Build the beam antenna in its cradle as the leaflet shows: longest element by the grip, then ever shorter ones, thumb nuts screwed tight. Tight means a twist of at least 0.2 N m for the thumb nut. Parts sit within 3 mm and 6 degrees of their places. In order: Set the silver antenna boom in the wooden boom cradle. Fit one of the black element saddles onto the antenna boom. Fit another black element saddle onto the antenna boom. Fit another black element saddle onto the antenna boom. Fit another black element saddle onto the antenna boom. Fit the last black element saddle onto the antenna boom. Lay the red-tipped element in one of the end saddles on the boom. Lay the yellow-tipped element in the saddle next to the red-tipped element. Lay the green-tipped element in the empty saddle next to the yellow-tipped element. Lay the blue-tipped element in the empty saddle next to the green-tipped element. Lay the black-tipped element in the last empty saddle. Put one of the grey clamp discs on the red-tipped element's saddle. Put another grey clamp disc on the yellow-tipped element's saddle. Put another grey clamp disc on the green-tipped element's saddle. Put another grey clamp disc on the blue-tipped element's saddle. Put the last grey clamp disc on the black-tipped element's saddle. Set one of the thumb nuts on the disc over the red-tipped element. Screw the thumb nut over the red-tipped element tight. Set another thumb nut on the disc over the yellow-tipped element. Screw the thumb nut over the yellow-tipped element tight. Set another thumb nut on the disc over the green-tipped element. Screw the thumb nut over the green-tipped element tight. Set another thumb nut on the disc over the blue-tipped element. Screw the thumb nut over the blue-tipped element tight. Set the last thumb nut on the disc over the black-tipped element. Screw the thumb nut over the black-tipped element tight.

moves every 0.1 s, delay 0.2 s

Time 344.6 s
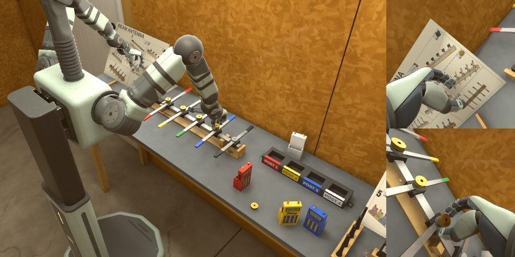C540 R521734532500600500532501595036t513515605i520564605m505564605r492534555e498624485 L427715628500600500432499426037t513486604i520436606m505436605r491466556e377611582

R500500499500443500500
R499500499500443500500
R498500499500443499500
R497500499500444499500
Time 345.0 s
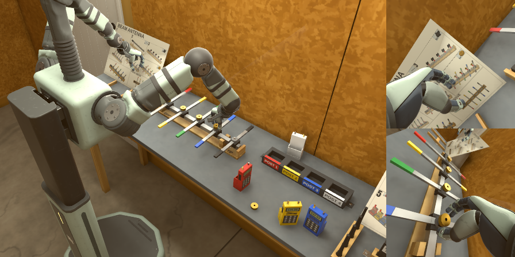C540 R522734532500600501448499585036t513515605i520564605m505564605r492534555e504636487 L427715628500600500432499426037t513486604i520436606m505436605r491466556e377611582

R497500499499444500500
R497499498499444499500
R498499498499445499500t500503500i500497500m500497500
R497500498499445499500t500505500i500494500m500495500
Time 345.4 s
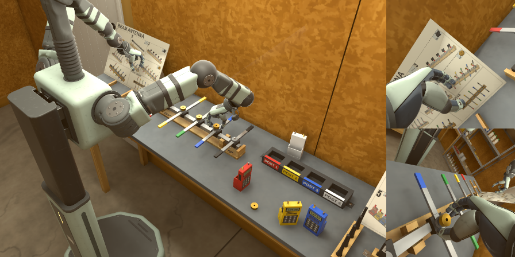C540 R521734533500600501401499515036t513515605i520564605m505564605r492534555e506651495 L427715628500600500432499426037t513486604i520436606m505436605r491466556e377611582

R497500498500453499500t500505500i500495500m500495500
R498499499500475500500t500505500i500495500m500495500
R498499498499494500500t500504500i500495500m500495500
Rt500504500m500496500
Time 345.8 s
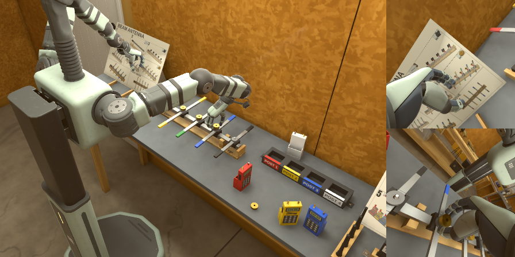C540 R521734533500600501417500444027t513520605i520559605m505559605r492534555e503659503 L427715628500600500432499426037t513486604i520436606m505436605r491466556e377611582

Rt500506499i499499500m500498499
Rt501515495i499495498m500495497r500500498
R498499499500502500500t503521493i498493497m500493496
R499500499500519500500t502518494m500493497r500500497
